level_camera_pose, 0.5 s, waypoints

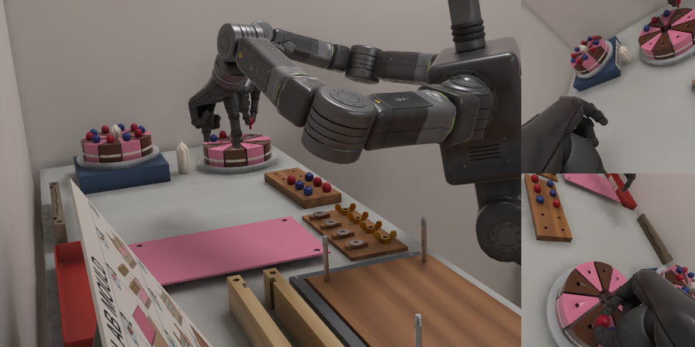R -55 372 1805, 0 100 0, -46 0 -89, 6, tips 15 32 124, 16 59 125, 7 45 62, -10 43 56, -22 42 51. L -103 324 1395, 0 100 0, 67 0 -74, 53, tips 15 -1 124, 15 -93 125, 6 -44 74, -10 -40 66, -21 -39 59. Base. Camera 1337, -2 28 96, 100 7 0
R486593701500600500454500411006t500500500i500500500m500500500r500500500l500500500 L474581599500600500567500426053t500500500i500500500m500500500r500500500l500500500 B500500500

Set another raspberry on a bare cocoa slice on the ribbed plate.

R486597701500600500454500411000t501510497i501490496r499500501l501499501 Lt500501500r500499500
